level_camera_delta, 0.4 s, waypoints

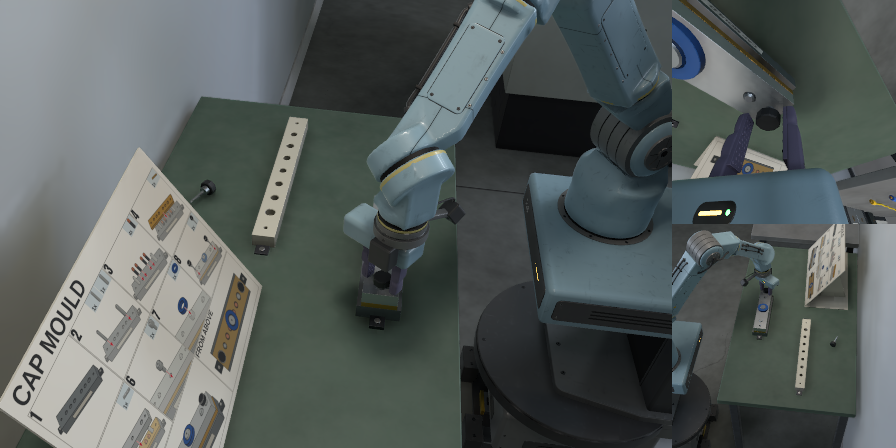R 109 653 629, 0 100 -1, 75 0 -66, 36. Camera 724, 3 66 75, 100 -5 0

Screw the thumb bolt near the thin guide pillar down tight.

R505500514501397501500
